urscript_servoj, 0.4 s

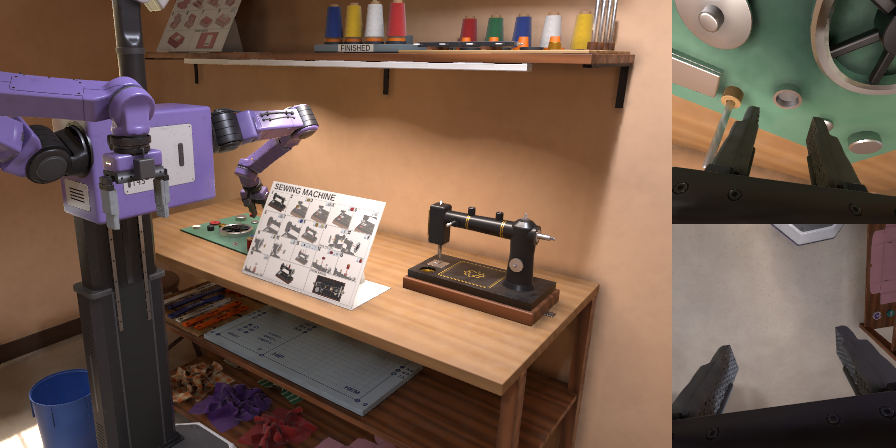R joints 151 58 49 129 -28 -101 89, 368 -210 1151, 0 0 -100, 0 100 0, 94. L joints 112 79 -77 103 144 -61 -76, -210 642 866, -15 43 -89, -94 -35 0, 46. Torso joints 824. Base. Camera 1300 -765 1445, -60 74 -29, 77 63 1
servoj([2.6359, 1.0201, 0.8496, 2.2597, -0.4917, -1.7639, 1.5597]) # right
rq_move(0) # right
servoj([1.9562, 1.3804, -1.3461, 1.7949, 2.5088, -1.0610, -1.3314]) # left
rq_move(129) # left
set_torso([0.824])
set_base([0.000, 0.000, 0.0000])

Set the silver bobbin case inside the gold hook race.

servoj([1.9663, 1.4452, -1.3009, 1.6993, 2.4924, -0.9825, -1.3697]) # left
set_base([0.000, 0.000, 0.0002])
